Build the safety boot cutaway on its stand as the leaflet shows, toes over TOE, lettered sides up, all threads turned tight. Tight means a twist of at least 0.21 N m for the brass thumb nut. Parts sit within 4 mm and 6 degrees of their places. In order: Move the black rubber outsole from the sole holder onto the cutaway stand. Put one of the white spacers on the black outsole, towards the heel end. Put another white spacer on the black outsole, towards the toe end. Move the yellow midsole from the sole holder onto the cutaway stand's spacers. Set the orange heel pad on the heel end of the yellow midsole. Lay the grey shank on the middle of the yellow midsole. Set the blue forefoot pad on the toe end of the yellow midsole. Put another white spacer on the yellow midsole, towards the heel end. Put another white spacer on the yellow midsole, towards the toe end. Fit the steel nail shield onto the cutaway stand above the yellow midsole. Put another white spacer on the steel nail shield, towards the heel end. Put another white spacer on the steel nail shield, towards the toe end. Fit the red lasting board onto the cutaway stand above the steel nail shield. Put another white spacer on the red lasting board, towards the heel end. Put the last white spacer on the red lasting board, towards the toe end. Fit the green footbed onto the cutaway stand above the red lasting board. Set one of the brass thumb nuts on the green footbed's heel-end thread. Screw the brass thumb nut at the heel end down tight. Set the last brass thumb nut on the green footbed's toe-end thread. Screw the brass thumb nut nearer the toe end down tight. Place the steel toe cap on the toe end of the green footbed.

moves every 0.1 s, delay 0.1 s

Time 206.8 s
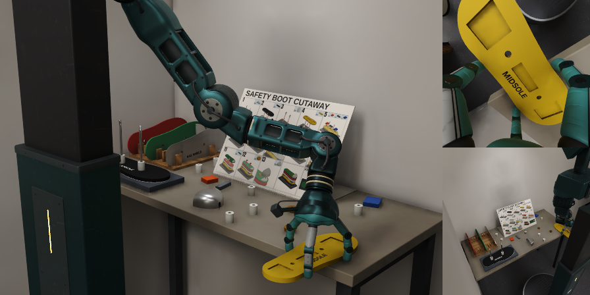C516 R557647543500600500534500594128t500432652i565538652m436537653e502568575

Rt500533497i451472495m547473494
Rm542476493
Rt500519497
Rm528484494
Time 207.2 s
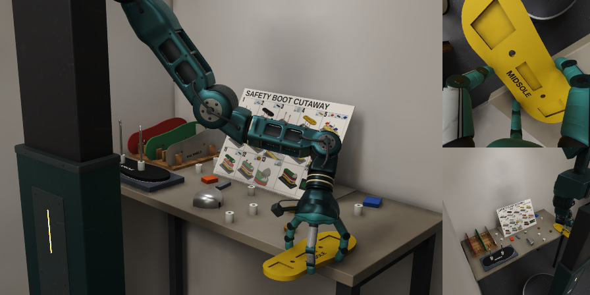C516 R558646543502600500534499594102t500451653i570540651m457525654e502568575

hold
hold
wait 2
R498501500
R497493500
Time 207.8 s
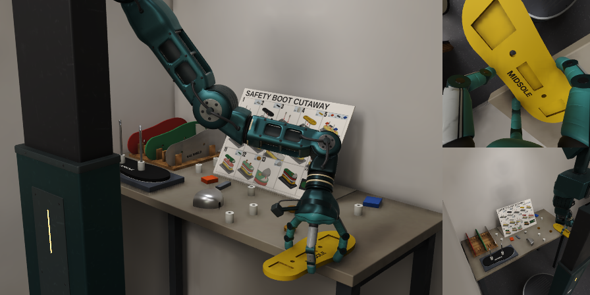C516 R558646543502600500534499594101t500453653i570540651m459524654e502568575

R498484501
R501478501501501501500
R504477503501503500500
R513480508503508497500
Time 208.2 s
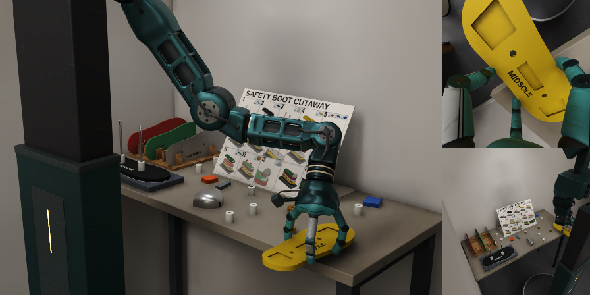C516 R557641544500600501534499594100t500453653i571541651m460523655e500569576

R522484515506514494500
R529487520508520492500
R531489523509524491500
R529490523509526491500
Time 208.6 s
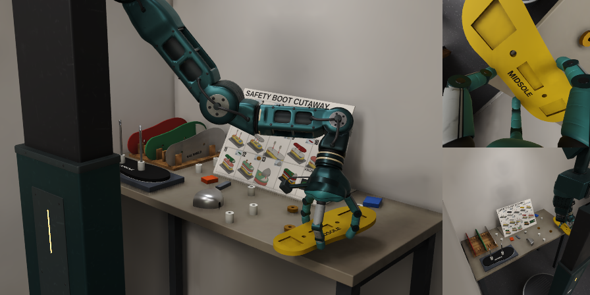C516 R567634550510599508554488584099t500453653i571541651m461523655e506565575

R525492521508527492500
R522493520508527493500
R519494519508527493500
R516495518508528494500
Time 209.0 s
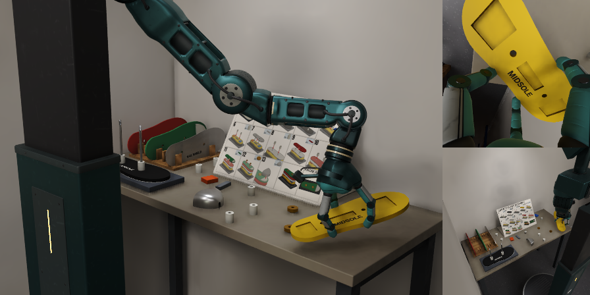C516 R578631559525596512578472556099t500453653i571541651m461523655e513559575

R514496518508528494500
R511497518508528495500
R507499518507528496500
R505500519507528497500
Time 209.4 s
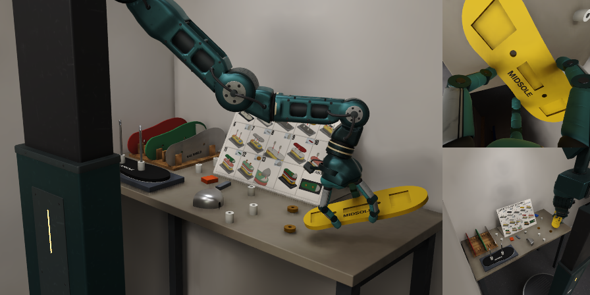C516 R583629567537593509591462518099t500454653i571541651m461523655e514558576

R502500521508528498500
R499500523509527498500
R495500525509526498500
R492500528508524499500
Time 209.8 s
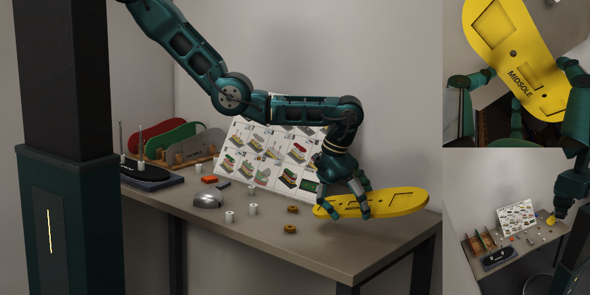C516 R584629575542591504589460477099t500454653i571541651m461523655e511561579

R488499531508522500500
R484498537510522501500
R479497543510521501500
R475494546510518501500
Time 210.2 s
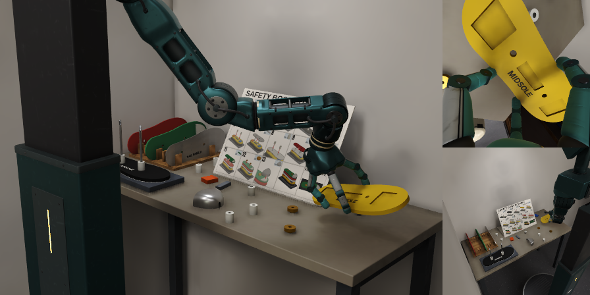C516 R579629589542591501576465445099t500454653i571541651m461523655e503568583

R471492547509515502500
R470490546509511502500
R469489545508509503500
R468488543507506503500
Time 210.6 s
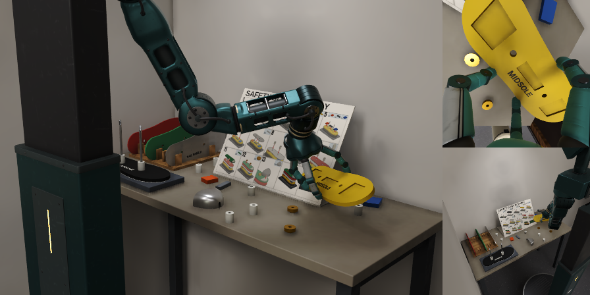C516 R567625609540591504564475428099t500454653i571541651m461523655e491575589

R467488542507504503500
R466487542506502503500
R465487541505501503500
R463486540505500504500
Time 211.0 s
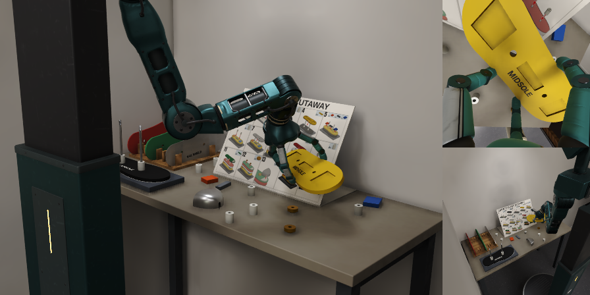C516 R553620626537593510561484422099t500454653i571541651m461523655e481579593

R462486539505499504500
R462486537504498504500
R461487537503497504500
R460487536503496505500
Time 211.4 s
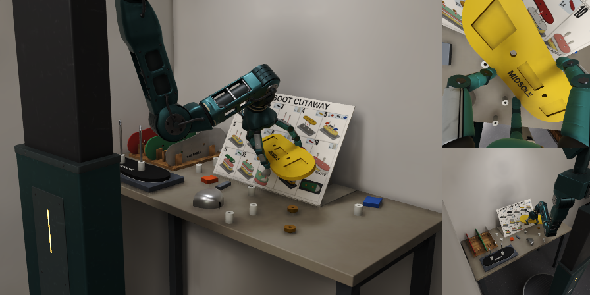C516 R537615642531594515563492422099t500454653i571541651m461523655e474581595

R459487535502495505500
R458487533501495505500
R457488533501494505500
R456489532501494505500
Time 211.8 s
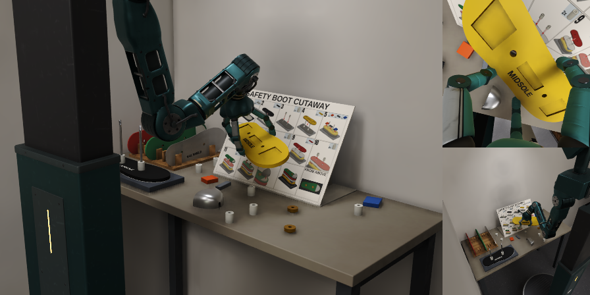C516 R522610655525595519567497426099t500454653i571541651m461523655e470581598

R456489531500493505500
R455489530499493505500
R454490530499492505500
R453491528498492505500
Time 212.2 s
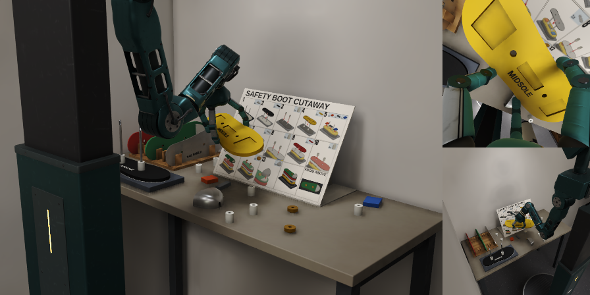C516 R501605669516597520574502433099t500454653i571541651m461523655e468581602

R452491527498492504500
R451492526497492504500
R450493524497491504500
R450492523496491504500
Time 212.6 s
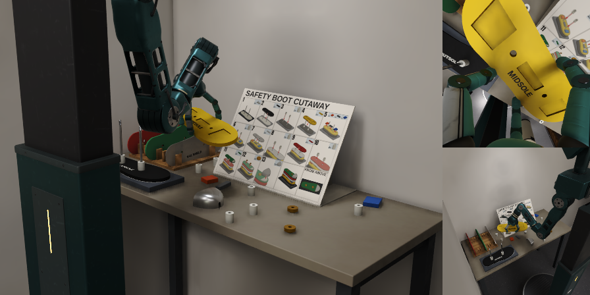C516 R484602679509598518581503441099t500454653i571541651m461523655e466580608

R449492521496491503500
R448493520495492503500
R448494518495492502500
R447494516495492502500
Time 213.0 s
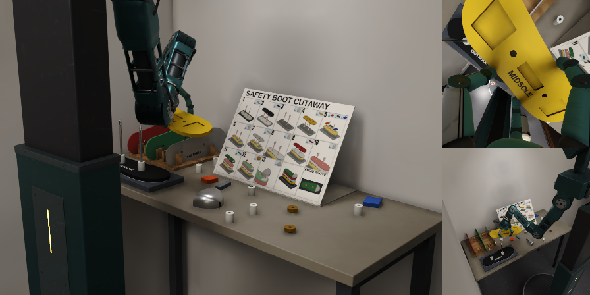C516 R463599688503599512587504451099t500454653i571541651m461523655e462578618

R447494514495492502500
R448495511495492501500
R453497509495493500500
R464501506497495500500
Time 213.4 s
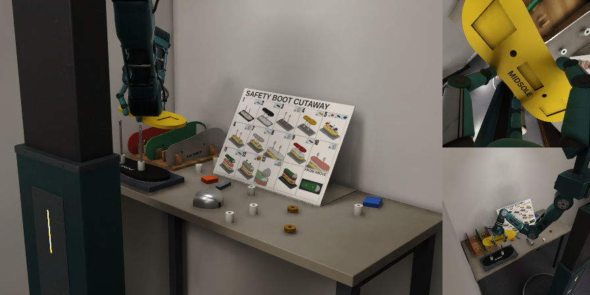C516 R441597693500600504592502461099t500454653i571541651m461523655e455574627

R478504504498497501500
R490504501
R496501500
R499500500
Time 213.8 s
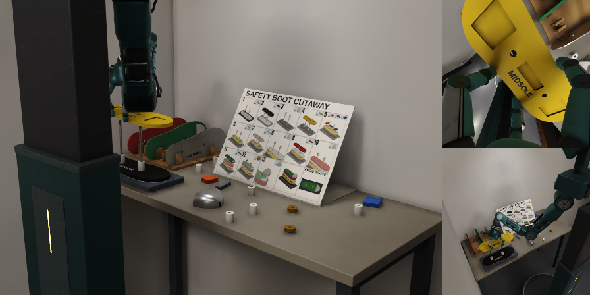C516 R430599695500600500594500466099t500454653i571541651m461523655e451572631

hold
hold
hold
hold
R498503499498500499500
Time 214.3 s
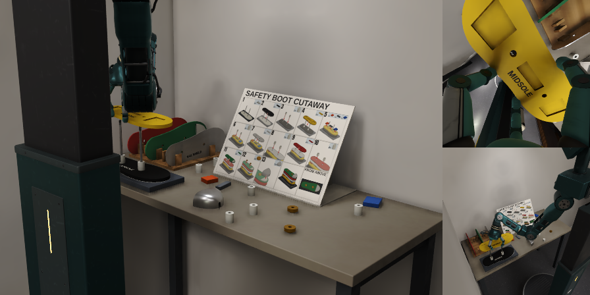C516 R430599695500600501594501466099t500454653i571541651m461523655e451572631

R495506498497500499500
R493507497496500500500
R494506497497500500500
R496504499
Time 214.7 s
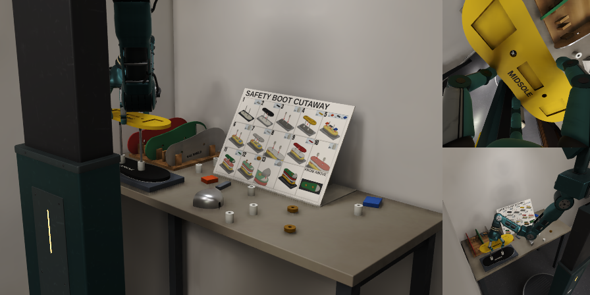C516 R428601695500600497594499466099t500454653i571541651m461523655e450572631

hold
hold
R500499499
hold
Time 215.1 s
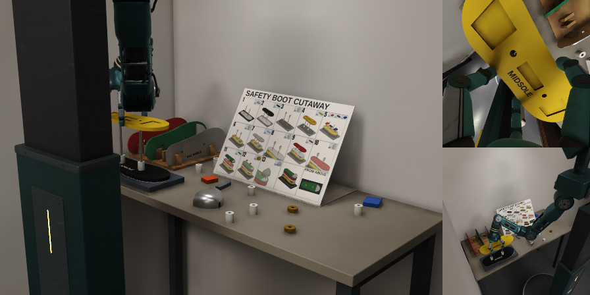C516 R427602694500600496594498466099t500454653i571541651m461523655e450571631

hold
R499500500499501500500
hold
hold
R500501500
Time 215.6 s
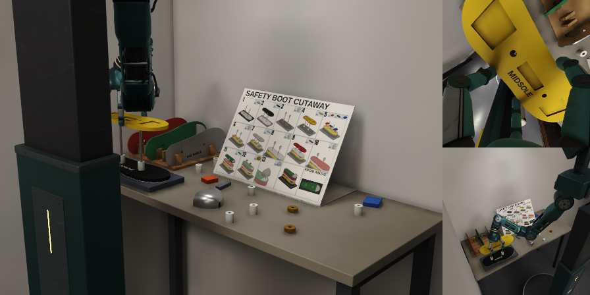C516 R427602694500600495594498465099t500454653i571541651m461523655e450571631

R499502499
R499504499
R500506500
R500508500
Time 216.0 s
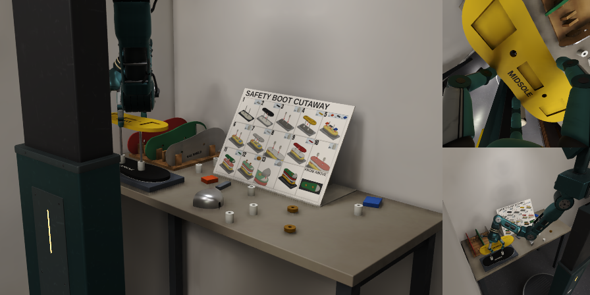C516 R427603694500600495594498465099t500454653i571541651m461523655e450572631

R500508500
R500505500
R500502500
hold
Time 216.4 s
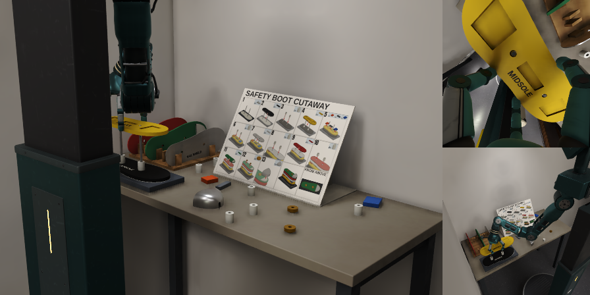C516 R427606694500600495594498465099t500454653i571541651m461523655e450572630

hold
R501501500
R501503500
R501505500
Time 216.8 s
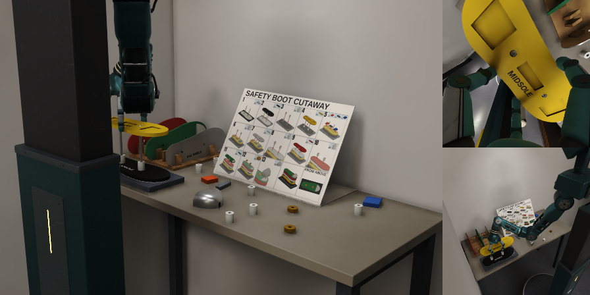C516 R427606694500600495594498465099t500454653i571541651m461523655e450572630

R500505499
R500504499
hold
hold
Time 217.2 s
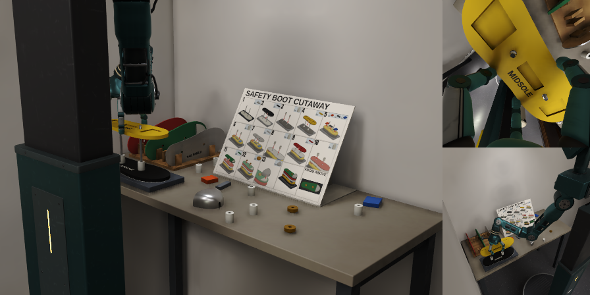C516 R427608694500600495594498465099t500454653i571541651m461523655e450573629

R500499500
R500501500
R500508500
R500518500
R500526500
R500529500
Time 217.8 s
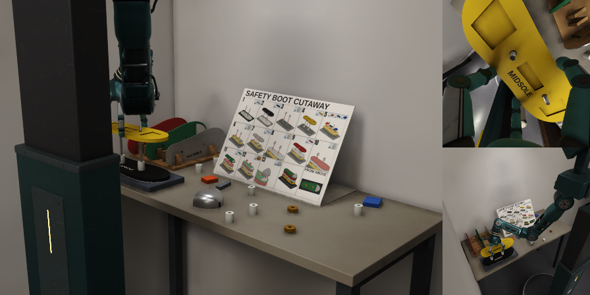C516 R427611694500600495594498465099t500454653i571541651m461523655e450573628

R500530500
R500530499
R500526499
R500521500
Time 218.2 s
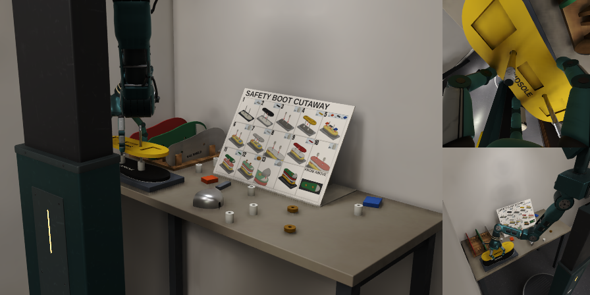C516 R427623694500600494594498465099t500454653i571541651m461523655e450574626

R500515500
R500510500
R500505500
hold
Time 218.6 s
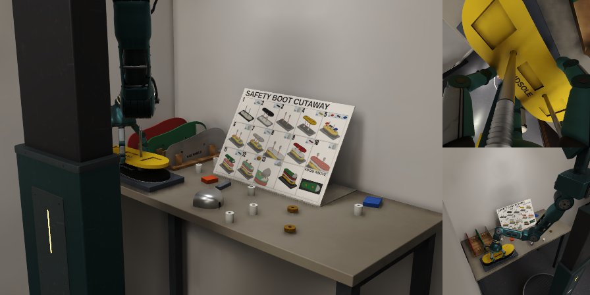C516 R427631694500600495594498465099t500454653i571541651m461523655e450575625

hold
R500500500500500500500
Rt500512499i445468498m524486494
Rt500502502i458475504m511494500
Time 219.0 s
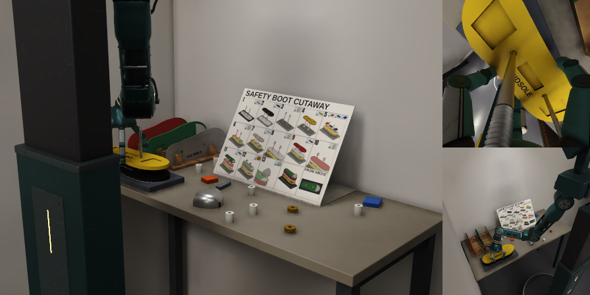C516 R427632694500600495594499465099t500454653i571541651m461523655e450575625

Rt500480503i483490506m486508502
Rt500465499i500500502m469518498
Rt500468497i503501501m466519495
Rt500479496m474515494
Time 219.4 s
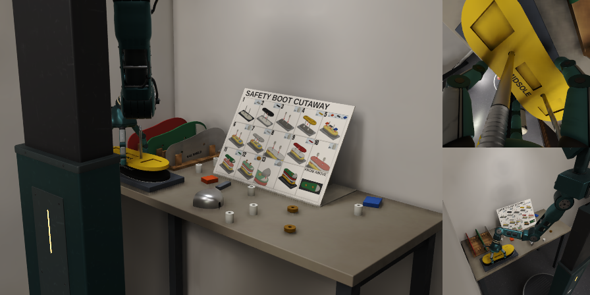C516 R427632694500600496593499464132t500428655i571541652m441534656e450575625

Rt500491498i502501501m491505497
hold
Rt500501500m502499501
Ri499499500
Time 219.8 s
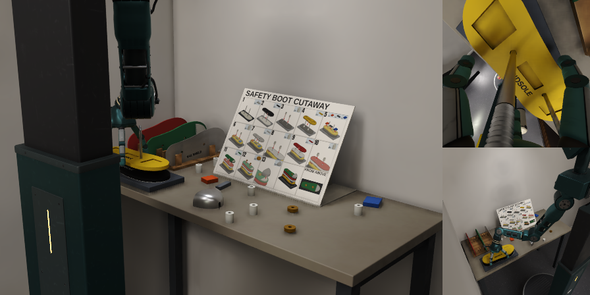C516 R427632694500600495594499465148t500414652i574543653m426543652e450575625

hold
R500500501
R501500501
hold
R501498501
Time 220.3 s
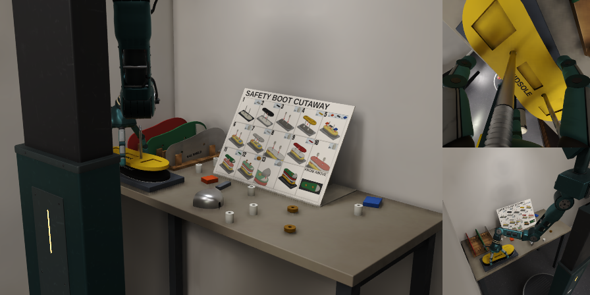C516 R427632694500600495594499465148t500416653i574542652m427542653e450575625

R501487501
R501476502
R501471501
R500474500
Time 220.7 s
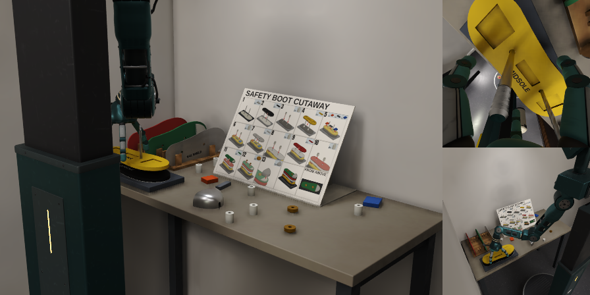C516 R427627694500600495594499465148t500416653i573542653m427542653e450575625

R500483500
hold
hold
hold
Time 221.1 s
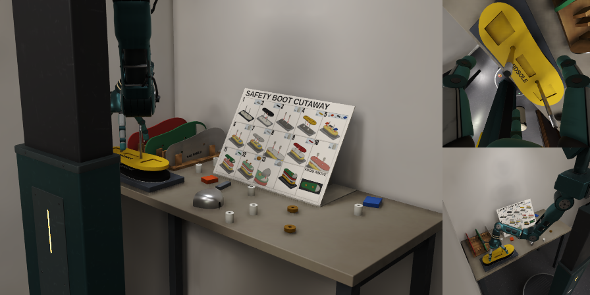C516 R427620694500600495594499465148t500416653i573542653m427542653e450574626

R503492498t500505500i495497500m505497500
R508485496500500501500t500511500i490494500m510494500
R515486493501499501500t500511500i490494500
R521492491502499501500t500509499i491495499m508495499
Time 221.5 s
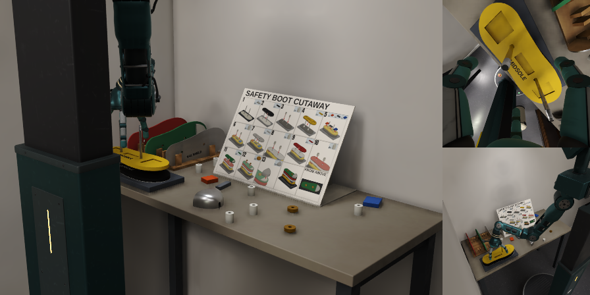C516 R428618694500600495594499465145t500419653i570540653m430540653e451574626

R525497493503499502500t500506500i491495500m509495500
R527502496503500502500t500505500i490494500m509495500
R527505499502501502500t500505500i490494500m510494500
R526507502502502501500t500507500i490494500m509495500
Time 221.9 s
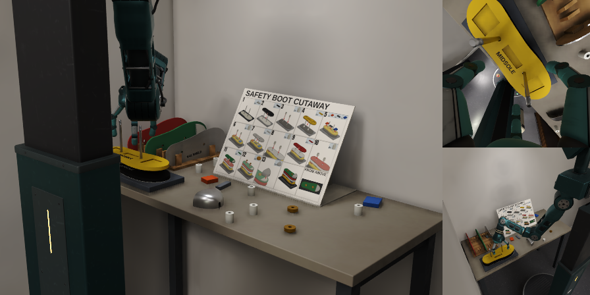C516 R438615691497600499594503466116t500432653i556532653m443533653e455576622

R526507504502502501500t500508500i490494500m509495500
R526508505502502501500t500508500i490494500m510494500
R526507505502503500500t500508500i490494500m510494500
R526507505502503499500t500508500i490494500m510494500
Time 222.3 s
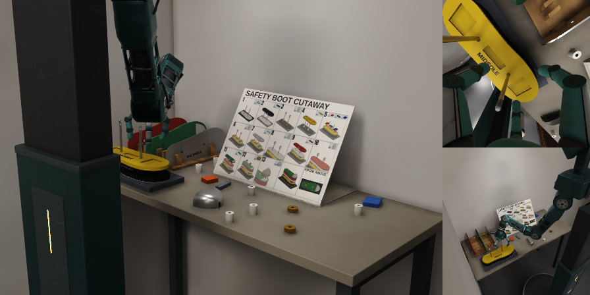C516 R449618693495600502593506463092t500441653i544525653m454526653e459576621

R526507504501503499500t500509500i491495500m510494500
R526506503501503499500t500510500i495497500m505497500
R526506502500503499500t500512500i496498500m505497500
R526506500500503499500t500512500
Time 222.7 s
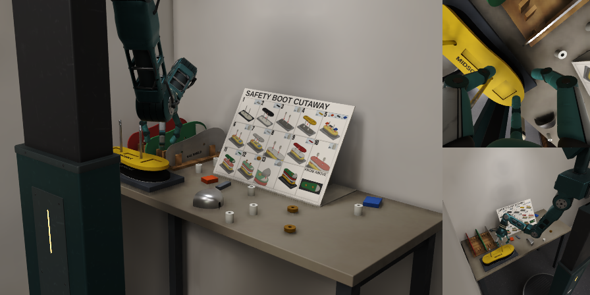C516 R458620694496600504592506460070t500450653i534520653m465520653e463576622

R526506499500502499500t500507499i489494497m512493497
R526506497500502499500t500501500i499500500m501499500
R526506496499502499500t500502500
R526507495
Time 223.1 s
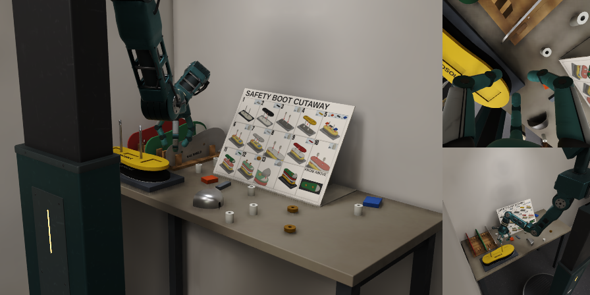C516 R470623694497600504590505456050t500462652i527516651m473516652e466575622

R525507494499501498500t500502500m498501500
R524507492499501498500
R524507490499501499500
R524508489499501499500
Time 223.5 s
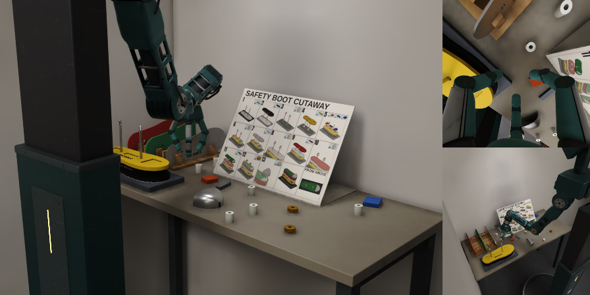C516 R479626692498600503589503455055t500464652i531518653m469518653e470575622

R523509489499501499500
R522509488498501499500
R520511487
R518514488
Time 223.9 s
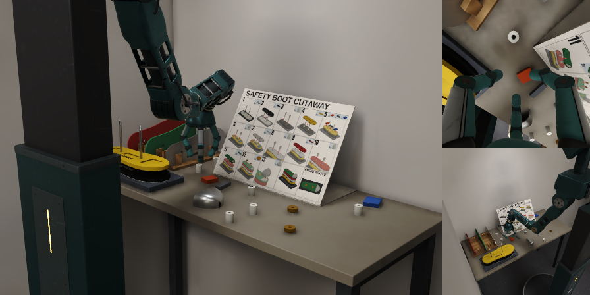C516 R489629687499600502589501454055t500464652i531518653m469518653e473575621

R513516490499500500500
R508515493
R504510497
R502505499
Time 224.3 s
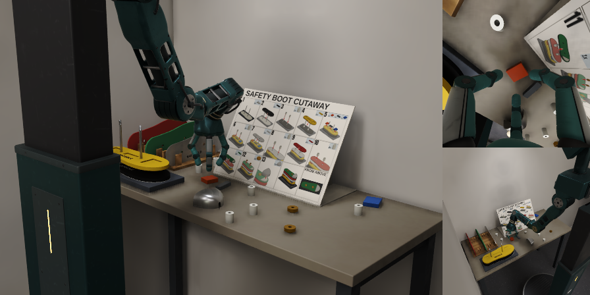C516 R496636683499600500588501453055t500464652i531518653m469518653e475574619

hold
hold
hold
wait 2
R499509501500498500500
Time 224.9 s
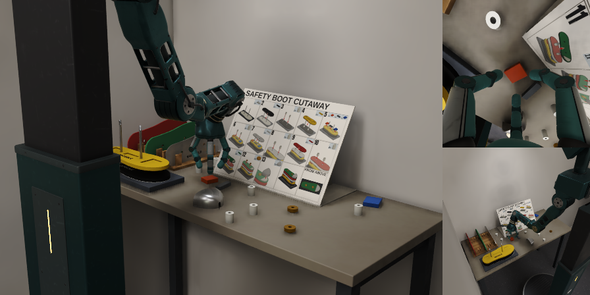C516 R496637682500600500588500453055t500464652i531518653m469518653e475574619

R499518501
R499522501500498499500
R499520500
R499515500
